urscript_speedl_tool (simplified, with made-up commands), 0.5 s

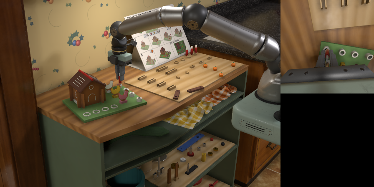R -96 683 1626, 0 100 0, 75 0 -67, 13. Base. Camera 748, 0 43 90, 100 1 0

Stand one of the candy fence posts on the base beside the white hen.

speedl(in_tool([-0.005, -0.007, 0.010, 0.00, 0.00, 0.00]), a=5)
rq_move(236)
set_base([0.000, 0.000, 0.000])
